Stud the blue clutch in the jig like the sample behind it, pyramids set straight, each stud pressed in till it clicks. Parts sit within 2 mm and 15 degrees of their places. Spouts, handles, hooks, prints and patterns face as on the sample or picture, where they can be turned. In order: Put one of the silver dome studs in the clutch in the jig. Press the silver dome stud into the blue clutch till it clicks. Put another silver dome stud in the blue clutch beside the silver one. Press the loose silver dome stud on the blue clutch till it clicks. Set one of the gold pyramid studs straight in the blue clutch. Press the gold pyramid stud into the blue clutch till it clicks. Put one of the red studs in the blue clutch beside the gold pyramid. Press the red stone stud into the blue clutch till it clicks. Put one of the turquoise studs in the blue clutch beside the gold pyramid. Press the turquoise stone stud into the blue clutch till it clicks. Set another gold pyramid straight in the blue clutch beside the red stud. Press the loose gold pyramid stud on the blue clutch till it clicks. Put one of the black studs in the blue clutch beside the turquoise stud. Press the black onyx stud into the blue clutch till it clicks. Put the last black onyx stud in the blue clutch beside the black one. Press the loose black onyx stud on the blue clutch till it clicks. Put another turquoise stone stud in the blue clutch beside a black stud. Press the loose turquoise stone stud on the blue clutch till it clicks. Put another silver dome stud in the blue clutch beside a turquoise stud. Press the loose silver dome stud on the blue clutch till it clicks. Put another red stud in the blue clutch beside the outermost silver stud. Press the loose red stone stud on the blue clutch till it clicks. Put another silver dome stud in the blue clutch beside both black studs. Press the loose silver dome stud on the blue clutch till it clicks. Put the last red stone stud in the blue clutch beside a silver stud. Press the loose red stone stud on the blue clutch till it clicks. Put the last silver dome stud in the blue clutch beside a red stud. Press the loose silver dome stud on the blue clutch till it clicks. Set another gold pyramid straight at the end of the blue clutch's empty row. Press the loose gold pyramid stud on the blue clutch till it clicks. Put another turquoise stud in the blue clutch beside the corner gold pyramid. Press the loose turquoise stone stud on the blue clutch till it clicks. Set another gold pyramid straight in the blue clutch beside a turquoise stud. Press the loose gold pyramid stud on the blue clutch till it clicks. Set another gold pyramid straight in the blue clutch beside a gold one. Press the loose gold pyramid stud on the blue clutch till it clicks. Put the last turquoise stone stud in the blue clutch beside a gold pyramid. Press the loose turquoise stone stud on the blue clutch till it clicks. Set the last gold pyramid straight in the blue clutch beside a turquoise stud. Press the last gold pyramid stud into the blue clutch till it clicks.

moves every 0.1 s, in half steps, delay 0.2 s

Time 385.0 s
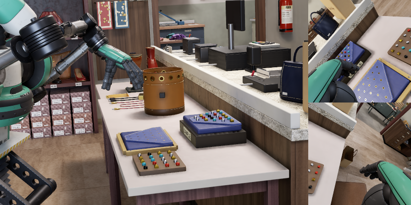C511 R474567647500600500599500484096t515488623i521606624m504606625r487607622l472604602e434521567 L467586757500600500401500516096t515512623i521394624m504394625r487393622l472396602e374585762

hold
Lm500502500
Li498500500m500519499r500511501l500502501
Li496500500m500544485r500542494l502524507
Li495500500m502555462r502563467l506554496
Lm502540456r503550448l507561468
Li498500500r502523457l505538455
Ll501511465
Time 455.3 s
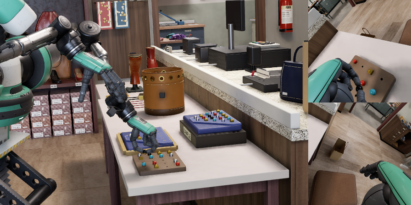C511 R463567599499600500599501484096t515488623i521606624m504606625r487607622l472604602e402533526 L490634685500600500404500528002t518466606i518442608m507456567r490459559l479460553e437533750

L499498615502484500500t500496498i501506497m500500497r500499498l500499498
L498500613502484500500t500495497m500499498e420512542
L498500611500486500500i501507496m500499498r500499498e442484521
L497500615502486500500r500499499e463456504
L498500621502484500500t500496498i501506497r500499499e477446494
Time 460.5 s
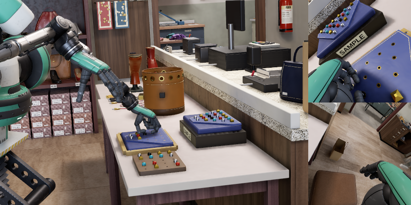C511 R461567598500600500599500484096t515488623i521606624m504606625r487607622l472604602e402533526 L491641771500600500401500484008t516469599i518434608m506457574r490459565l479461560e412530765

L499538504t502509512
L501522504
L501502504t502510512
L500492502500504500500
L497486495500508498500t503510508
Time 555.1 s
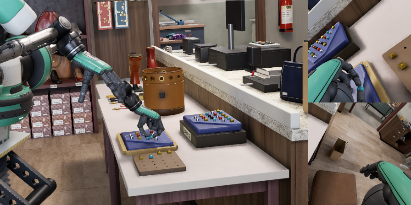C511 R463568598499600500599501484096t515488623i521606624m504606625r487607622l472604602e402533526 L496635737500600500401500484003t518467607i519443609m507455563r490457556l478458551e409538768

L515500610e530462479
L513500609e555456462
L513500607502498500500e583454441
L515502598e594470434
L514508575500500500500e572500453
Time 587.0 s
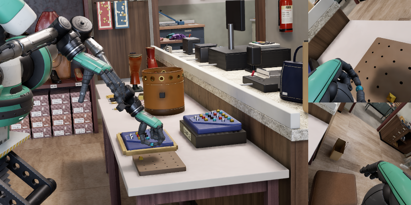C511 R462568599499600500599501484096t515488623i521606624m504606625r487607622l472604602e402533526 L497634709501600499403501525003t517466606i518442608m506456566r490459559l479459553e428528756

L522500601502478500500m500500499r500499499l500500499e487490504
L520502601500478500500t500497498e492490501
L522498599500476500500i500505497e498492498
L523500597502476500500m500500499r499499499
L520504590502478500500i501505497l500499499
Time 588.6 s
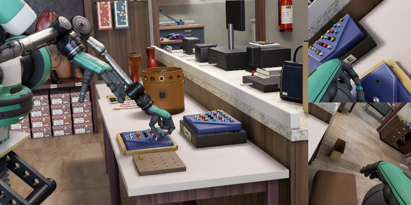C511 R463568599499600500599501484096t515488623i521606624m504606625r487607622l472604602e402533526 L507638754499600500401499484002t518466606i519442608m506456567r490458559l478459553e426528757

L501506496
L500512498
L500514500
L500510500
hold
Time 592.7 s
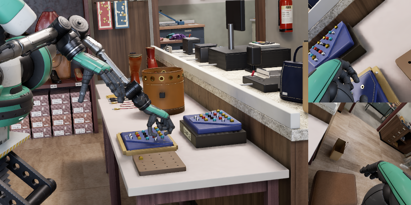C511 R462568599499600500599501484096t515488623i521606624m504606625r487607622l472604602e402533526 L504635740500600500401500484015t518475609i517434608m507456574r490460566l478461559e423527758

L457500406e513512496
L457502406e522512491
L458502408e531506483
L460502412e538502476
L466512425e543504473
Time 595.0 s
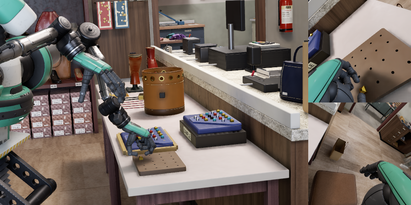C511 R463568599499600500599501484096t515488623i521606624m504606625r487607622l472604602e402533526 L486642699500600500401500483012t517472607i517434608m507456574r490460566l478461559e436534751

hold
hold
hold
Lt500498500i500505500
hold
Lt500498500i500505500
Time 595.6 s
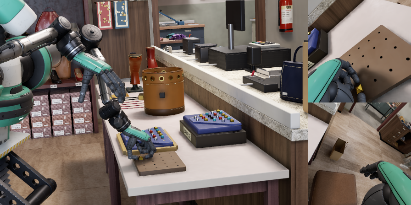C511 R463568599499600500599501484096t515488623i521606624m504606625r487607622l472604602e402533526 L486645699500600500401500484012t517472607i517434608m507456574r490460566l478461559e438537751

Lt500497500i500505500
Lt500497500i500505500
Lt501497500i501505500
Lt500501499i500501499
Lt501499498i501503498m500500499r500500499l501500499
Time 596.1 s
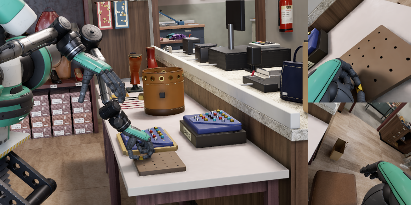C511 R463568599499600500599501484096t515488623i521606624m504606625r487607622l472604602e402533526 L486645699500600500401500483004t517468607i518442608m507456574r490460566l478461559e438536751

Lt501496497i501504497m500500497r500500497l501500497
Lt501494497i501505497
L500496500t500495498m500500497r500500497l501500497
L500488500t499495498i501507497m500500497r500500497l501499497
L501474504m500500497
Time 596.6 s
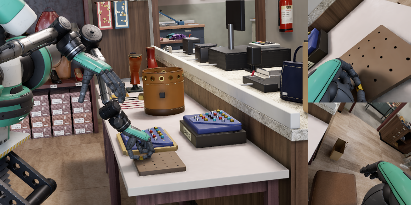C511 R463568599499600500599501484096t515488623i521606624m504606625r487607622l472604602e402533526 L486645699500600500401500483003t518467606i519442608m507456571r490460563l479461557e438537751

L503458509m500500497r500500497l500500498
L512452526500502500500m500500497l500500498
L528456553m500500497r500499497l500500498e453476529
L540470577e448482532
L548486593m500500497l500499499e457490525
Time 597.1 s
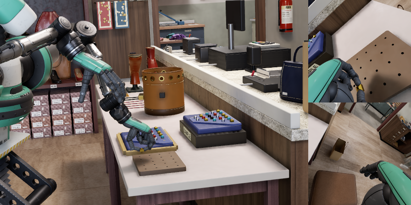C511 R463568599499600500599501484096t515488623i521606624m504606625r487607622l472604602e402533526 L487637703500600500401500484003t518467606i518442608m507456567r490460559l479460553e432533754

L551498599m500499498r500499498l500499499e469496517
L554498602e483492507
L550500601e494488499
L549500597m500499499r499498499l500499499e505486493
L541506584e514490488
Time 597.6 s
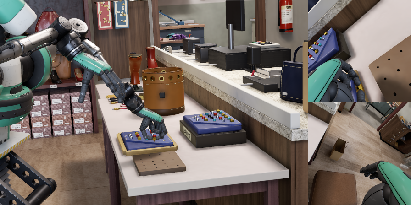C511 R463568599499600500599501484096t515488623i521606624m504606625r487607622l472604602e402533526 L500634727499600500401499484003t518467606i518442608m507455563r490458556l479459551e423530760

L534512566e518500489
L521518544e515510494
L511518522e508512499
L503512509
L500506502
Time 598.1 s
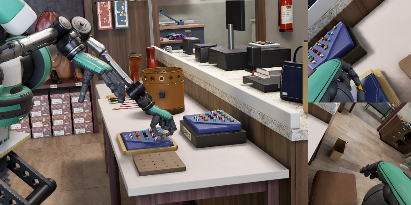C511 R463568599499600500599501484096t515488623i521606624m504606625r487607622l472604602e402533526 L508637744499600500401499485003t518467606i518442608m507455563r490457556l478458551e426528757

L500500500500498498500
hold
hold
hold
hold
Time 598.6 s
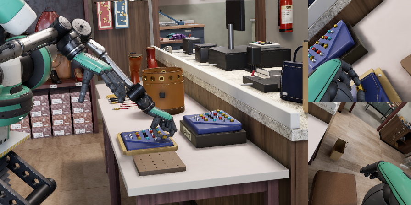C511 R463568599499600500599501484096t515488623i521606624m504606625r487607622l472604602e402533526 L508638745500600500401500484003t518467606i518442608m507455563r490457556l478458551e426530758

L498500498
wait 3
L498502500
L498506500
L498512500
L498514502
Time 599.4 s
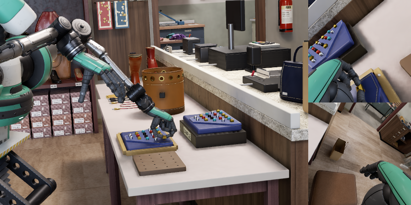C511 R463568599499600500599501484096t515488623i521606624m504606625r487607622l472604602e402533526 L508639744500600500401500484003t518467606i518442608m507455563r490457556l478458551e426531758

L498510500
hold
hold
Lt500497499i501506497
L500498500t500499499i500502499
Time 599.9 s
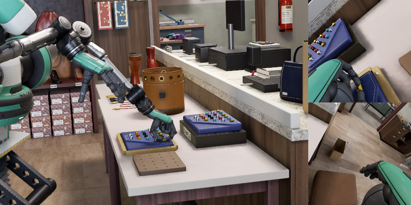C511 R463568599499600500599501484096t515488623i521606624m504606625r487607622l472604602e402533526 L508641744500600500401500484003t517467606i518442608m507455563r490457556l478458551e426533759

Lt500501500i500499500
Lt500502500
Lt500503500i500498500
Lt500503500i500497500
L500492500t500505500i499493499m500501502r500501501l500501501
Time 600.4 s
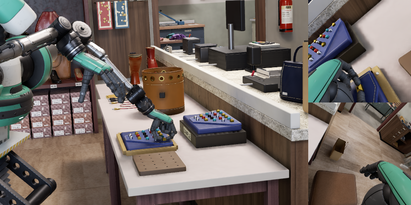C511 R463568599499600500599501484096t515488623i521606624m504606625r487607622l472604602e402533526 L508641744500600500401500484005t517468607i518441609m507455563r490457556l478458551e426533759

L500484500t500502500m500501505r500501502
L506482501m500501506r500502506l500501504
L513486504i500499500m500500506r500501504l501503505
L519494505m500500506r500503504l501501506
L518504503m500501505r500501505
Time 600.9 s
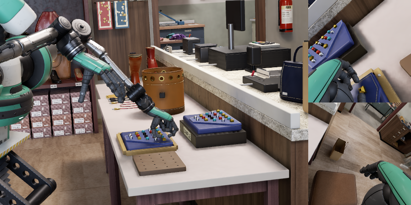C511 R462568599499600500599501484096t515488623i521606624m504606625r487607622l472604602e402533526 L509638744500600500401500484012t517472606i517434608m507456568r490459560l478460553e426531758

L510512502l500499503
L502520500r500499503
L498532502
L495544503l501501501
L497542504500500502500
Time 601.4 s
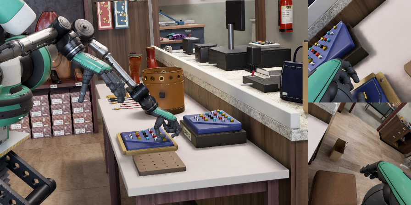C511 R462568598500600500599500484096t515488623i521606624m504606625r487607622l472604602e402533526 L512639745501600500401501484010t517471604i517434608m507457574r490460565l478460559e429531756

L499538506t502503506
Lt502505508
Lt503507510
Lt503508511
L501524506t503509511
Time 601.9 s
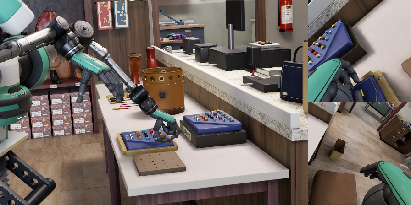C511 R461568598500600500599500484096t515488623i521606624m504606625r487607622l472604602e402533526 L511640744500600500401500484008t516468599i517434608m507457574r490460566l479461560e430533756

L503506507t504509512
L501492504t504510511
L497484504t503509509
L494486501t502508506
hold
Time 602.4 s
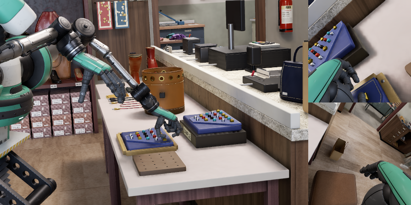C511 R463568599499600500599501484096t515488623i521606624m504606625r487607622l472604602e402533526 L512638745500600500401500484012t518472608i517434608m507457574r490460566l479461560e430530755

L498496500t499499499
Lt498494495
Lt498494494
Lt499496496
hold
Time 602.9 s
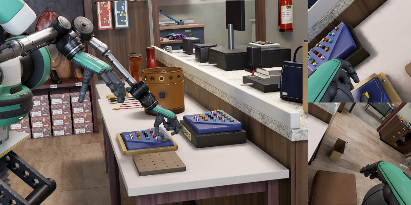C511 R462568599499600500599501484096t515488623i521606624m504606625r487607622l472604602e402533526 L512636745500600500401500484016t519476611i517434608m507457574r490460566l479461560e429529755

L498490502t499506499i499493500
L495474503t497512501i498488500e495472491
L489454508t497516508i498484508e488454488
L477440515t498516514i498483516e478440486
L461430526t503513515i500491515e464426484
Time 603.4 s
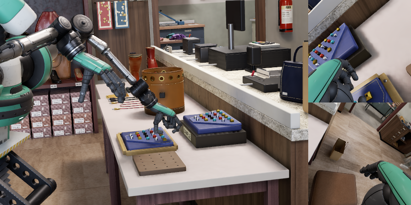C511 R463568599499600500599501484096t515488623i521606624m504606625r487607622l472604602e402533526 L511633745500600500401500484025t516481607i516425608m507457574r490460566l479461560e428527755

L445428538t501506509i500496507e455420480
L432432546i500499502e447420475
L427438551t498501501e448424469
L423446552e451430464
L420450554e454436460
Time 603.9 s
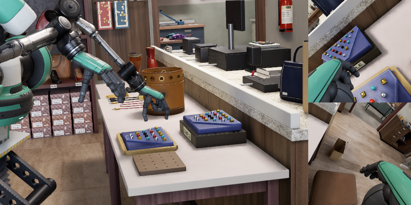C511 R463568599499600500599501484096t515488623i521606624m504606625r487607622l472604602e402533526 L499616754501600500401501484046t516495624i515410625m507457574r490460566l479461560e418509752

L418454556e458444461
L416458555500498502500e460452461
L418460556e452464472
L418462556e430480493
L423468550e418494509
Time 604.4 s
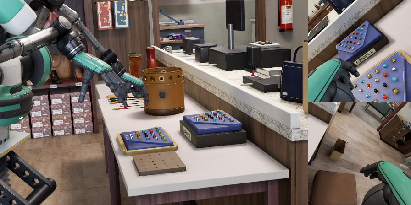C511 R463568599499600500599501484096t515488623i521606624m504606625r487607622l472604602e402533526 L479604768501600500401501484048t515496624i515410625m507457574r490460566l479461560e404495744

L434474544500502502500e421504513
L450482532e438508510
L468488523e456508507
L482492513e475506504
hold
